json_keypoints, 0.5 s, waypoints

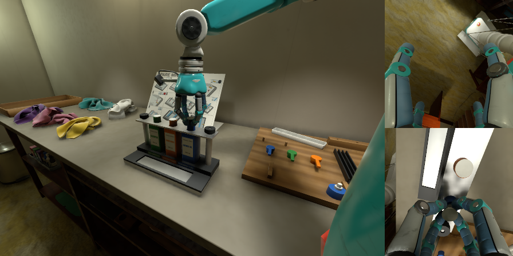R 423 -349 964, 1 0 -100, -26 -97 0, 15, tips 0 -13 124, 15 0 122, 0 15 122, -13 0 123. L 346 301 1221, 0 0 -100, 0 -100 0, 126, tips 0 73 123, 73 0 123, 0 -73 123, -73 0 123. Base. Head -46 23. Camera 140 -66 1111, 64 -66 -39, -72 -70 0
{"right": {"points": [422.1, -348.8, 1083.9, 427.4, -332.2, 963.9, 418.5, -365.7, 963.8], "thumb": [0.0, -13.4, 123.8], "index": [15.0, 0.0, 121.9], "middle": [0.0, 14.6, 121.9], "ring": [-13.5, 0.0, 123.3]}, "left": {"points": [345.9, 301.1, 1340.8, 345.5, 227.9, 1220.9, 345.7, 374.0, 1220.8], "thumb": [0.0, 72.7, 123.1], "index": [72.8, 0.0, 123.1], "middle": [0.0, -72.8, 123.1], "ring": [-72.8, 0.0, 123.1]}, "base": [0.0, 0.0, 0.000], "head": [-0.797, 0.404]}

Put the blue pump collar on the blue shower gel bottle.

{"right": {"points": [422.1, -349.8, 1100.6, 429.8, -322.3, 980.6, 415.4, -376.9, 980.5], "thumb": [0.0, -24.4, 122.8], "index": [24.8, 0.0, 122.6], "middle": [0.0, 24.5, 122.6], "ring": [-24.9, 0.0, 122.8]}, "left": {"points": [346.9, 300.7, 1340.8, 346.5, 227.6, 1220.8, 346.6, 373.7, 1220.7]}, "head": [-0.794, 0.403]}
